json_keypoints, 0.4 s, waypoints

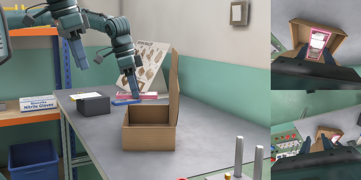R 326 -162 265, 27 2 -96, -2 100 2, 36. L 516 -54 148, 23 -11 -97, 42 91 -1, 49. Base. Camera 182 -874 358, 37 90 -22, 93 -38 -1
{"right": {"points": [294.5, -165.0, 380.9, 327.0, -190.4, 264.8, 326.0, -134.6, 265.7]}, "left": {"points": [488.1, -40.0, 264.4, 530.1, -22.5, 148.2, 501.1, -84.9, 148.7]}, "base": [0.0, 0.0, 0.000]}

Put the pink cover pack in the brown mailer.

{"right": {"points": [294.7, -164.8, 380.9, 327.1, -190.2, 264.8, 326.1, -134.5, 265.7]}, "left": {"points": [517.7, -47.2, 222.9, 557.0, -35.4, 106.7, 533.4, -86.3, 107.1]}, "base": [0.1, -0.1, 0.000]}
